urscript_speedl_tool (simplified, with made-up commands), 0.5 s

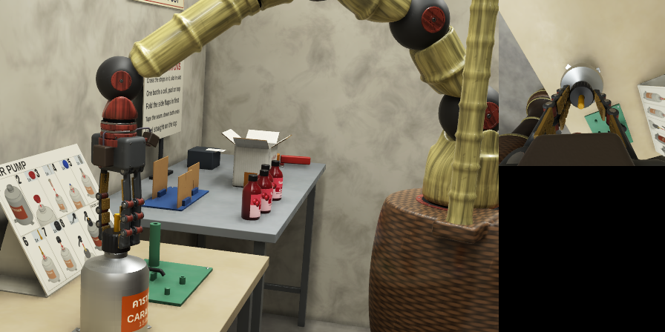R -222 352 1187, 1 100 -1, -83 1 56, 50. Camera 1297, 1 18 98, 100 -6 0

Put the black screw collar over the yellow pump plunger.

speedl(in_tool([-0.001, -0.001, 0.001, -0.02, 0.01, 2.19]), a=5)
rq_move(169)
